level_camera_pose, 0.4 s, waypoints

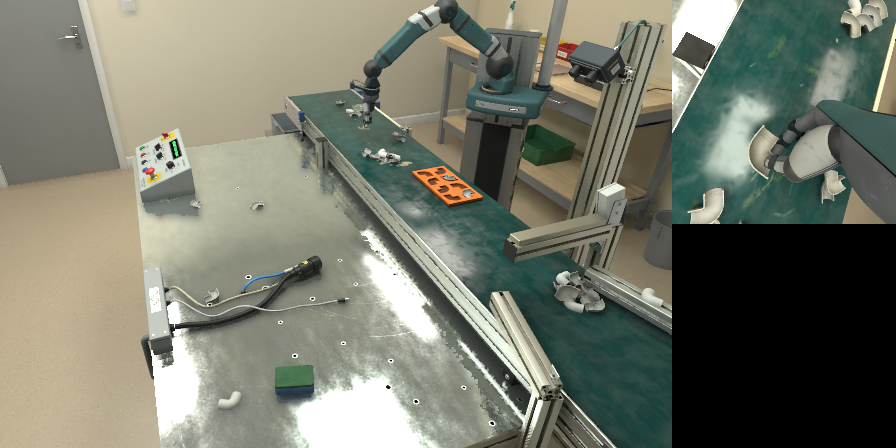R 132 804 2052, 2 80 -60, -2 60 80, 0, tips 21 36 124, 21 49 121, 5 40 64. Base. Camera 1774, 0 53 85, 100 0 0
R533701763502580440498560580000t500500500i500500500m500500500 B500500500

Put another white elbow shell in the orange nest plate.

R547701739504579439491561579000t501505499i500498499
